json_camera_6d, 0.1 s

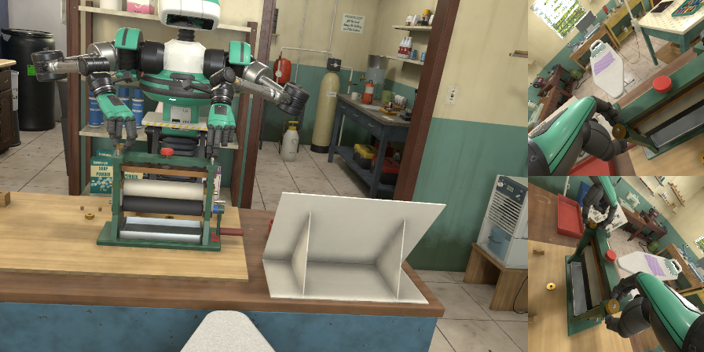R -394 -88 1246, -14 94 30, 82 28 -50, 30, tips 15 24 124, 24 69 126, 6 69 125, -9 40 66, -21 39 59. L -147 -69 1284, -13 94 31, -13 -32 94, 31, tips 15 -24 124, 23 -70 126, 7 -70 125, -10 -40 65, -21 -39 59. Base. Camera 630, 12 -94 -31
{"right": {"position": [-0.394, -0.088, 1.246], "rotation": [0.559, -0.175, 0.810, 0.817, 0.280, -0.504], "gripper": 0.030, "thumb": [0.015, 0.024, 0.124], "index": [0.024, 0.069, 0.126], "middle": [0.006, 0.069, 0.125], "ring": [-0.009, 0.040, 0.066], "little": [-0.021, 0.039, 0.059]}, "left": {"position": [-0.147, -0.069, 1.284], "rotation": [-0.983, -0.078, -0.164, -0.130, -0.323, 0.937], "gripper": 0.031, "thumb": [0.015, -0.024, 0.124], "index": [0.023, -0.070, 0.126], "middle": [0.007, -0.070, 0.125], "ring": [-0.010, -0.040, 0.065], "little": [-0.021, -0.039, 0.059]}, "base": [0.000, 0.000, 0.000]}

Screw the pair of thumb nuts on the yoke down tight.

{"right": {"position": [-0.394, -0.087, 1.246], "rotation": [0.179, -0.277, 0.944, 0.975, 0.177, -0.133], "gripper": 0.023, "thumb": [0.015, 0.027, 0.124], "index": [0.024, 0.064, 0.125], "middle": [0.006, 0.064, 0.125], "ring": [-0.009, 0.040, 0.066], "little": [-0.021, 0.039, 0.059]}, "left": {"position": [-0.147, -0.069, 1.283], "rotation": [-0.846, 0.061, -0.530, -0.519, -0.325, 0.790], "gripper": 0.025, "thumb": [0.015, -0.028, 0.124], "index": [0.023, -0.065, 0.126], "middle": [0.007, -0.065, 0.125], "ring": [-0.010, -0.040, 0.067], "little": [-0.021, -0.039, 0.060]}, "base": [0.000, 0.000, 0.000]}
